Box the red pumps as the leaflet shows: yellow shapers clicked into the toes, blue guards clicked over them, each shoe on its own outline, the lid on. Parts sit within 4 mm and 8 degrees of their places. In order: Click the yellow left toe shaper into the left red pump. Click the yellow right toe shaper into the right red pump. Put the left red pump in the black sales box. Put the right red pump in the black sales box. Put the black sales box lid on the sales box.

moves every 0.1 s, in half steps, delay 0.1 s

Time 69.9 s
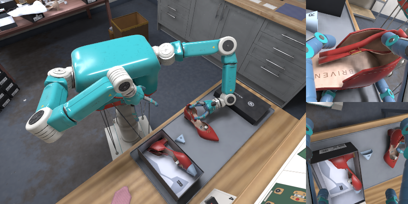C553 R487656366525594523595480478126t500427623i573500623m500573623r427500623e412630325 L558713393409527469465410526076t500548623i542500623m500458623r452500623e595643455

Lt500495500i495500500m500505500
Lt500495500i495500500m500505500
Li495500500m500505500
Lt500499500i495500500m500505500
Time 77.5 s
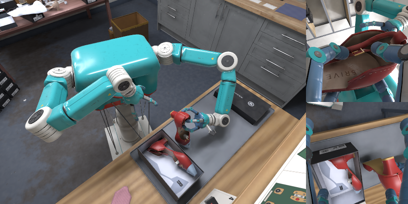C553 R486656367525594523595480478126t500427623i573500623m500573623r427500623e412630325 L538681360407473477535418454044t500532621i523500622m500475622r455500623e592648426

L508500500
L506480501503496495500
L500470494505496487500
L491464485508494475500r541500485
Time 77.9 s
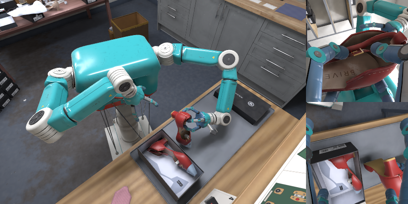C553 R487656366525594523595480478126t500427623i573500623m500573623r427500623e412630325 L539678359406478474532418452044t500532621i523500622m500474622r455500623e593644429

L490474473514490460500e493440513
L492484461519488451500e486432505
L491488456521486452500e483434502
L491490456522482454500
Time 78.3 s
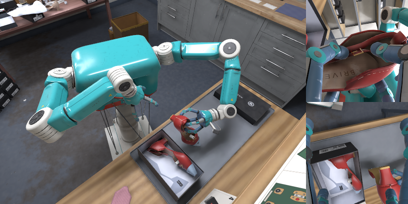C553 R487656366525594523595480478126t500427623i573500623m500573623r427500623e412630325 L537675350407513465510419443044t500532621i523500622m500474623r455500623e590630431

L491492456526478457500
L489494454528474462500
L490496450531470467500e471448478
L488496449533464469500e464450470
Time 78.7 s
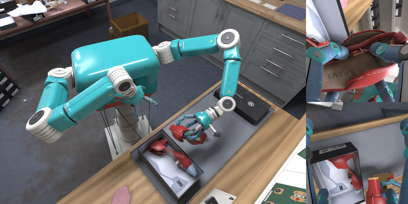C553 R487656366525594523595480478126t500427623i573500623m500573623r427500623e412630325 L536675339424547455501432427044t500532621i523500622m500474623r455500623e584618428

L489496448533460475500e452444461
L488498449534456480500e444444455
L490500452533454484500e436446451
L489502456532454490500e427448448
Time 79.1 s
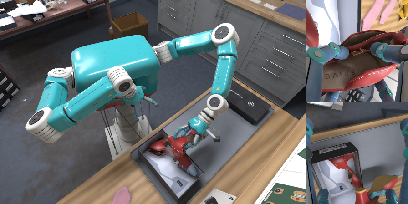C553 R487656366525594523595480478126t500427623i573500623m500573623r427500623e412630325 L534676328448569450517451415044t500532621i523500622m500474623r455500623e573606418

L490504458529452493500e426458450
L492504461528448497500e426466452
L491506465527446501500e429476455
L492508467524446502500e433484456
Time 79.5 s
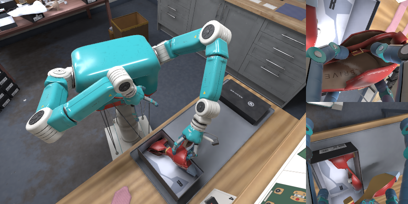C553 R487656366525594523595480478126t500427623i573500623m500573623r427500623e412630325 L533678318469581450549468419044t500532621i523500622m500474623r455500623e557599407

L493508469521446505500e440492460
L493508471518444509500e447498466
L493508478516444510500e450502469
L495508480514446510500e456504472
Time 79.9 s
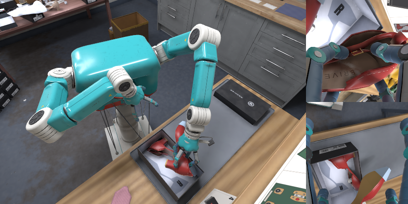C553 R487656366525594523595480478126t500427623i573500623m500573623r427500623e412630325 L532681312484586452579482442044t500532621i523500622m500474623r455500623e545598399

L494508484512446509500e461506474
L495510486512446511500e469508476
L497510489509444513500e471510478
L498510493507444512500e471508482
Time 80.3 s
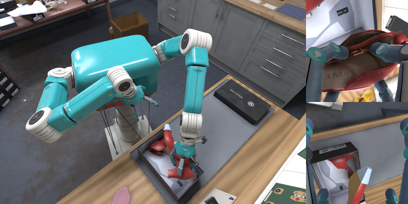C553 R487656366525594523595480478126t500427623i573500623m500573623r427500623e412630325 L532684308496589455597493478044t500532621i523500622m500474623r455500623e538599394

L497508495503446511500e473508485
L495506495503446511500e473508485
L497510495503446511500e471510482
L497508495503450511500e477510484
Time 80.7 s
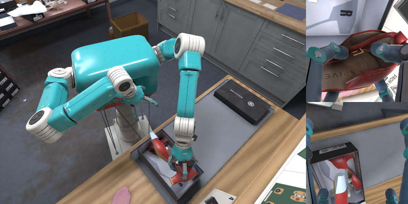C553 R487656366525594523595480478126t500427623i573500623m500573623r427500623e412630325 L531687306506591458598501518044t500532621i523500622m500474623r455500623e531601391

L498504500502470507500e488508491
hold
hold
Li466499477m501536477r541499485
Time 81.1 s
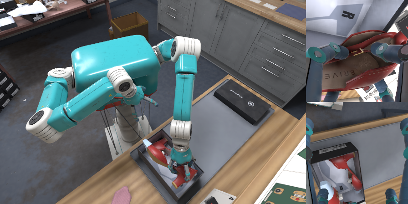C553 R487656366525594523595480478126t500427623i573500623m500573623r427500623e412630325 L531688306509591460595504531044t500532621i523500622m500474623r455500623e530602390

Li466499477m501536477r541499485
Li466499477m501536477r541499485
L498508501500498502500t500490497i470499482m501531482r535498489
L497530503498496500500t500494499i474499486m501527486r530498493e499514489
L497548503498496500500t500497499i477498488m501524488r526498494e501524482
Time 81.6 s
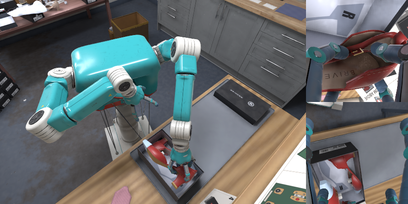C553 R487656366525594523595480478126t500427623i573500623m500573623r427500623e412630325 L531691306510591460594504532045t500532621i524500622m500474623r455500623e529603389

L496554501t500498500i479498490m502522490r524498495e501530480
L496556499498498500500t500499500i481498491m502520491r521498496e502534478
L498556500t500499500i482498492m502519492r520498497e504536476
L498552500t500499500i482498492m502518492r519498497e504536478
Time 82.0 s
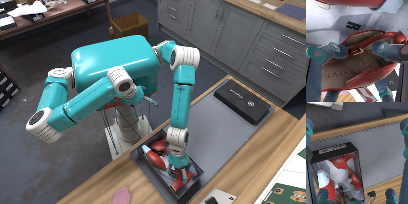C553 R487656366525594523595480478126t500427623i573500623m500573623r427500623e412630325 L531704306511590459594504534046t500533622i524500622m500474623r455500623e530610384

L498550500t501500500i483498492m502517492r518498497e503536480
L498542501i483498493m502517493r517498498e502530484
L498526501t500501500i484498493m502517493r517498498e502520490
L498514501i484498493m502516493r517498497
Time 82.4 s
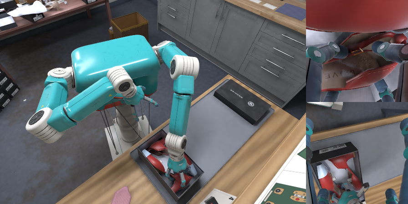C553 R487656366525594523595480478126t500427623i573500623m500573623r427500623e412630325 L530714305511590459594504534047t500534622i525500623m500474623r455500623e530617380

L498502501i484498493m502516493r517498497
Li484499493m502516493r516498497
Li484499493m502516494r516498498
Li484499493m502516494r516499498
Li484499493m502516494r516499498
L500498502i488499495m502512495r512499498
Li496500499m501504499r504500500
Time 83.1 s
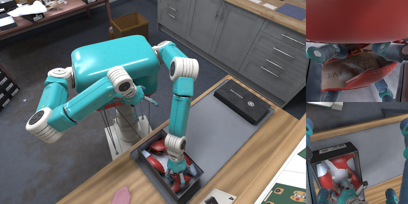C553 R487656366525594523595480478126t500427623i573500623m500573623r427500623e412630325 L530715305511590459594504534047t500534622i525500623m500474623r455500623e529617380

L500500502i501500500m500499500r499500500
L498500501500502502500t500503500i502500500m500498500r498500500
L500498502t500504500i503500500m500498500r497500500
L500496502500500500500t500505500i504500500m500497500r496500500
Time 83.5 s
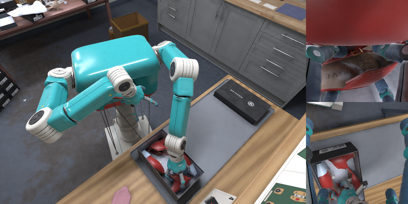C553 R487656366525594523595480478126t500427623i573500623m500573623r427500623e412630325 L530715305510590458594505533051t500535622i526500623m500471623r453500623e530618380

L500494502500498498500t500511501i519500500m500483500r492500500
L499492504501498496500t500509501r495500500
L499488504501498494500t500505501i514500500m500487500r499500500
L499486504504496493500m500495500r503500500e491494502
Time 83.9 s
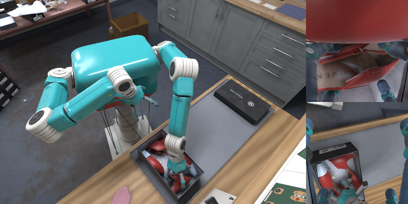C553 R487656366525594523595480478126t500427623i573500623m500573623r427500623e412630325 L530715305512590459594503534074t500545623i541500623m500458623r447500623e528617380

L499482506504496493500r506500500e493492502
L498474510501498496500r507500500e494482509
L494464515e496470515
L490450522e498460522
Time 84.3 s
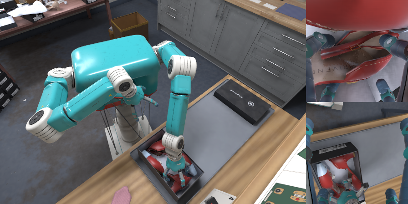C553 R487656366525594523595480478126t500427623i573500623m500573623r427500623e412630325 L530711307517591461593498536077t500545623i545500623m500455623r453500623e527613382

L489438526e500450531
L490432532
L495430536504502501500t500504500i505500500m500496500r496500500
L510436550510508502500t500512500i512500500m500488500r489500500
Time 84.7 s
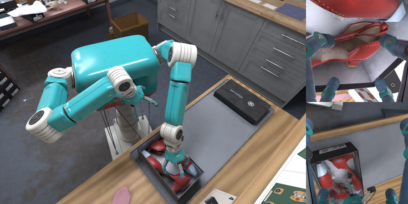C553 R487656366525594523595480478126t500427623i573500623m500573623r427500623e412630325 L528697313517591461593498536077t500545623i545500623m500455623r454500623e528601390

L529442565515512504500e575462554
L539448574520516503500e604478560
L544454579522518504500e616496563
L547464582521518505500e616512565
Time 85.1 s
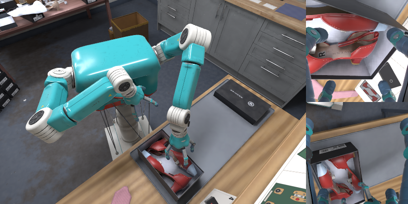C553 R487656366525594523595480478126t500427623i573500623m500573623r427500623e412630325 L534686327511595471596497526099t500556623i556500623m500444624r444500623e548596403

L548470587523518506500e603520566
L547474589524518504500e589526564
L547476589524520504500
L547476589523520506500
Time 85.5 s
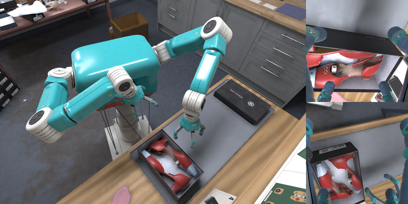C553 R487656366525594523595480478126t500427623i573500623m500573623r427500623e412630325 L544680347504599487599498512100t500557623i556500623m500443624r444500623e568600418

L545478584523518506500
L526486550516510502500
L508494517506504500500
hold
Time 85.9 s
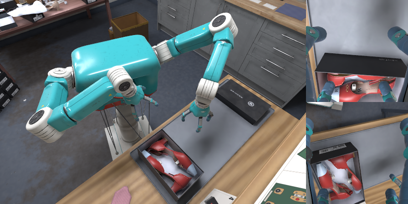C553 R487656367525594523595480478126t500427623i573500623m500573623r427500623e412630325 L551677361500600500600500501100t500557623i556500623m500443624r444500623e573601426

hold
B501500501
B505500511
B512500528
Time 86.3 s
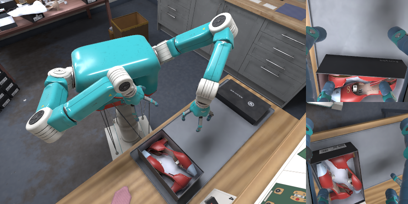C553 R487656366525594523595480478126t500427623i573500623m500573623r427500623e413630323 L552677361500600500600500501100t500557623i556500623m500443624r444500623e573601426

R502498500 L502498500 B518501543
L504500501 B520502547
R502498500 B517503538
B510505516
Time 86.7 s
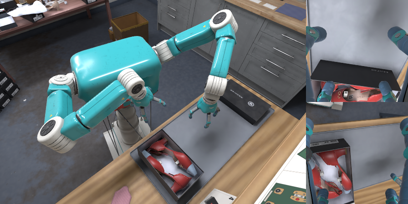C553 R498656364521594527598480491126t500427623i573500623m500573623r427500623e431630312 L563677368500600500599500515100t500557623i556500623m500443624r444500623e575601436

R495496503 L494494500
L495494503
hold
hold
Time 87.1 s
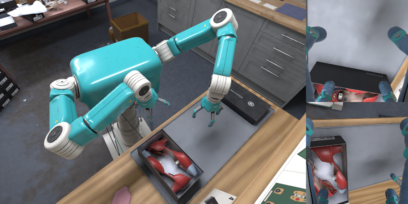C553 R500656364521594527598480492126t500427623i573500623m500573623r427500623e432630311 L564677368500600500599500516100t500557623i556500623m500443624r444500623e576601435

hold
hold
hold
hold
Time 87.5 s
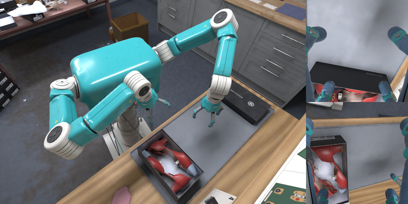C553 R500656363521594527598480492126t500427623i573500623m500573623r427500623e431630311 L564677367500600500599500516100t500557623i556500623m500443624r444500623e576601435

hold
R530518497501500494500t500505500i495500500m500495500r505500500 L532508529497502503500e527524538 B500500500
R560540493503500486500t500512500i488500500m500488500r512500500 L568518557493506504500e548546578
R574550492502502486500m500488500 L586526568490506506500e546556592
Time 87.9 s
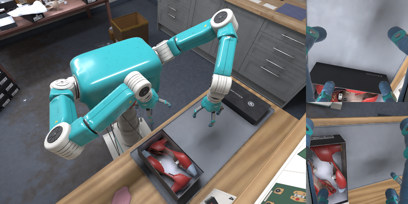C553 R504659362524593528597477492126t500430624i570500624m500570623r430500624e434634311 L569678371499600498599501515100t500557623i556500623m500443624r444500623e581606443

R570546493502502484500t500510499i489500499m500489499r510500499 L580524566491506504500e537558590
R568546493502502484500t500507500i489500500m500489500r511500500 L576520565493506504500e526554585
R570548491502502484500t500506500i489500500m500488500r511500500 L579522564493506504500
R572548492504500485500t500505500i488500500m500487500r512500500 L581524564493506504500
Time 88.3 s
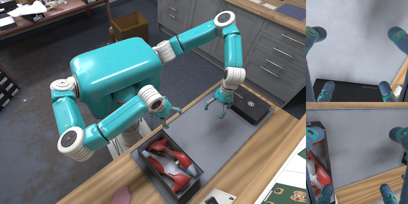C553 R520671361535589529594467490099t500442623i555500623m500555623r444500623e440642313 L587684385495600492599506510100t500557623i556500623m500443624r444500623e587618463

R568546491504500485500t500506500i488500500m500488500r511500500 L579524564493506504500
R568546491502502484500t500507500i488500500m500488500r512500500 L579524564493508504500
R566546492502502484500t500508500i495500500m500495500r510500500 L579522564491508504500
R560548493502500486500t500509500i495500500m500495500r505500500 L581522564490506506500
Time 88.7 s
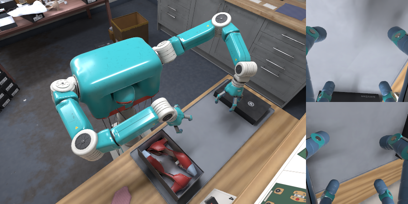C553 R536681359545584531589456489078t500450624i542500623m500541623r457500623e447652316 L604690399490599486599510504100t500557623i556500623m500443624r444500623e587626476

R551548495501500490500t500509500i496500500r504500500 L579522564492506506500
R540552496502502492500t500505500i498500500m500499500r502500500 L579524564493506504500
R534558496t500504499i489500498m500490498r510500498 L580524566493506504500
R527562499t500503500i499500500m500499500r501500500 L580524566493506504500
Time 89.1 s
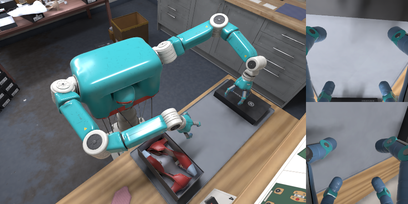C553 R547693357551580532586451488066t500459624i539500623m500539623r462500623e451660321 L622696413485597480599515498100t500557623i556500623m500443624r444500623e586630480

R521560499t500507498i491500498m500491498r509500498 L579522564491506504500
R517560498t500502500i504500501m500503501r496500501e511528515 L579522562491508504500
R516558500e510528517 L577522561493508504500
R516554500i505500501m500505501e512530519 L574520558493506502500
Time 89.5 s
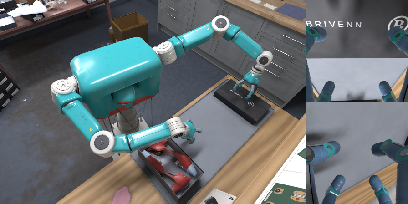C553 R551707357551580532586450488057t500463622i534500623m500534622r466500623e454667325 L639701428480595475598518492100t500557623i556500623m500443624r444500623e589632474

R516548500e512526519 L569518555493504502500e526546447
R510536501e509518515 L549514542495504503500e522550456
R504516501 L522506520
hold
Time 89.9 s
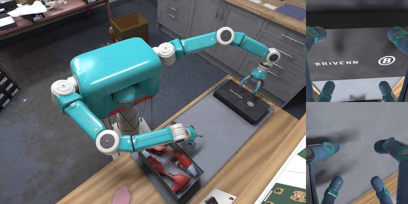C553 R555717357551580532586450488062t500462623i538500623m500537623r462500623e456671328 L651705437477593472597521488100t500557623i556500623m500443624r444500623e594640465

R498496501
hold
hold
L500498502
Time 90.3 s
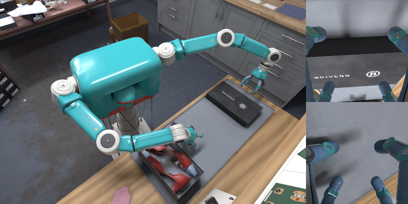C553 R555717357551580532586450488062t500462623i538500623m500538623r462500623e456671328 L651705437477593472597520488100t500557623i556500623m500443624r444500623e594640465

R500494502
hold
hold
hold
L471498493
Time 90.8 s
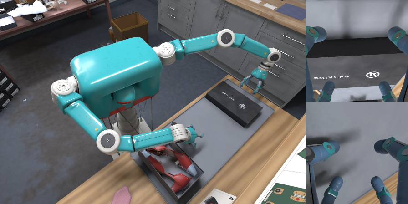C553 R555716357551580532586450488062t500462623i538500623m500538623r462500623e456671328 L651705438477593472597520488100t500557623i556500623m500443624r444500623e594640465

L442498483
R498496501 L430494482
L436496484498498500500
L462498488
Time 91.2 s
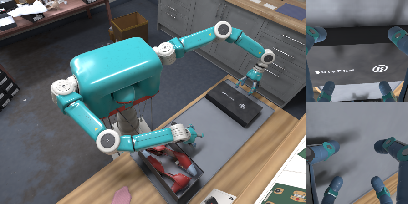C553 R555716357551580532586450488062t500462623i538500623m500538623r462500623e456671328 L640705434477593472597520488100t500557623i556500623m500443624r444500623e588634479

L486496497500500500500
hold
hold
hold
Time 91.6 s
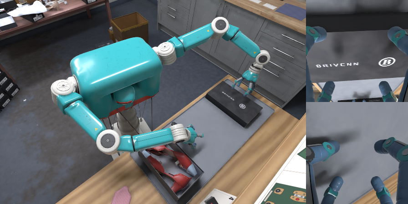C553 R555716357551580532586450488062t500462623i538500623m500538623r462500623e456671328 L637705433478593472597520489100t500557623i556500623m500443624r444500623e587633480

hold
hold
L499498504
hold
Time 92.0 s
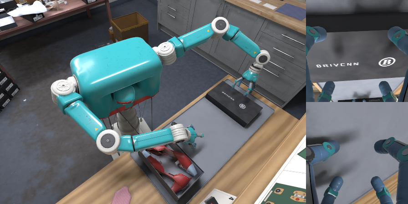C553 R555716357551580532586450488062t500462623i538500623m500538623r462500623e456671328 L637705433478593472597520489100t500557623i556500623m500443624r444500623e587633480

hold
hold
L498520500
L497540497
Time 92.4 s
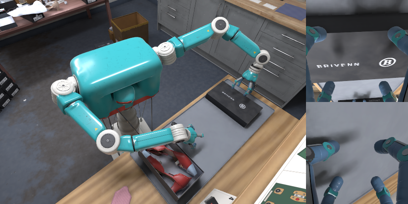C553 R555716357551580532586450488062t500462623i538500623m500538623r462500623e456671328 L637706433478593472597520489100t500557623i556500623m500443624r444500623e588634480

L495544497
L495536497
L489522493
L481508487
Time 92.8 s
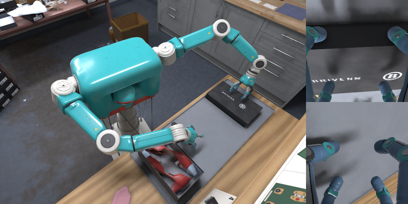C553 R555716357551580532586450488062t500462623i538500623m500538623r462500623e456671328 L636715432478593472597520489100t500557623i556500623m500443624r444500623e589635477

L471500476
L459498465
L445498449
L433496437
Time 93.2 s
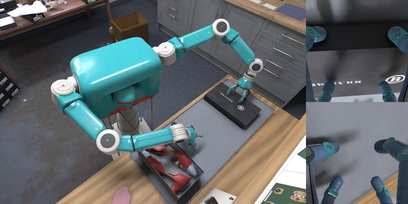C553 R555716357551580532586450488062t500462623i538500623m500538623r462500623e456671328 L629716426478593472597520489101t500557623i557500623m500443624r444500623e588634479

L428496434
L428496434
L429498432
L427498432e507492473
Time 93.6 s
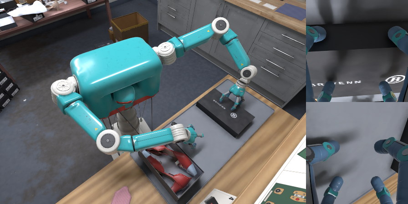C553 R555716357551580532586450488062t500462623i538500623m500538623r462500623e456671328 L614716411478593472597520489101t500557623i557500623m500443624r444500623e588633478

L427496432e508490467
L429496432e510492461
L428498434e511494455
L430498435e511492451
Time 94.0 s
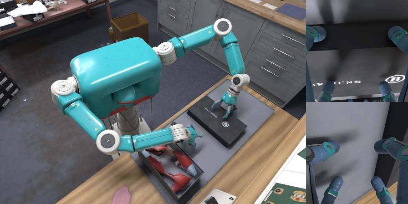C553 R555716357551580532586450488062t500462623i538500623m500538623r462500623e456671328 L598716395478593472597520489101t500557623i557500623m500443624r444500623e590631469

L436496442
R500498502 L446496453500502500500
R505498505500500498500 L458498464
R508498510 L468498473
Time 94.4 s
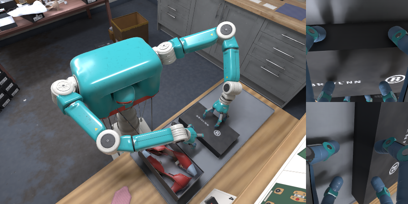C553 R555716357551580532586450488062t500462623i538500623m500538623r462500623e456671328 L585716383478593472597520488101t500557623i557500623m500443624r444500623e592630460

R511498513 L479496484
R514496512 L489496493
R512496511 L493498496t500499501
R510498511 L493498496
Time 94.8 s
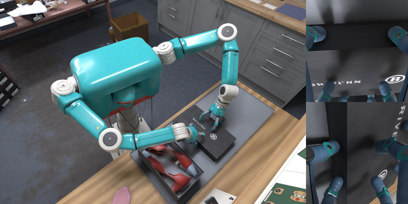C553 R557717359551580532586450488062t500462623i538500623m500538623r461500623e458671331 L582716380478593472597520488101t500558623i558500623m500443624r444500623e592630457

R508498510
Rr503500500 L494498499498500501500t500497500
Rt500502500 Lt500496500i498500501
Rt500503500i495500499m500495499r505500499 Li497500501
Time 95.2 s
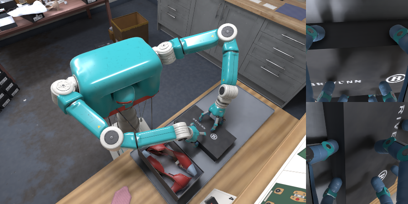C553 R558717359551580531586450488063t500461623i538500623m500538623r460500623e459671331 L581716380478593472597519489103t500559623i558500623m500443624r444500623e592630457

R504494509t500507499i490500498m500490498r510500498 L494494499t500495500
R504476509 L495478497
R502452509m500494499 L493454496t500495501i496500501
R499420506t500506499 L489420495t500494501
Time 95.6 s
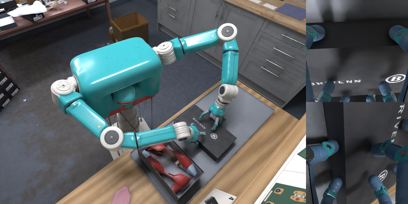C553 R558714359551580531586450488054t500462623i529500622m500529621r461500623e459669331 L582713379478593472597519489102t500559623i559500623m500443624r444500623e592628459

R497396503t500505499i501500500m500501500r508500499 L487396493
R494392500t500503500i503500501m500503501r506500500e496442484 L482394489i495500500e488470515
R486400497t500502500i504500501m500505501r504500500 L477402484t500494501i495500500
R473420485i505500501m500505501r503500500 L464418472500502500500t500493501i494500500
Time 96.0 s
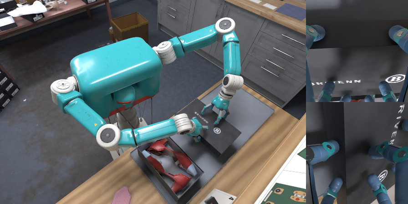C553 R556694358551580531586450488054t500462623i530500622m500530622r461500623e458657327 L580693378478593472598519489102t500558623i558500623m500443624r444500623e589623463

R457440473501498496500t500501500r503500500 L448440460
R443464458501498494500i503500501m500503501r502500500 L431462447498502500500
R431482447504500493500 L419478438499502498500i494500501
R422494443504500493500t500501500i502500500m500502500e416516441 L413490430t500492501e484468411
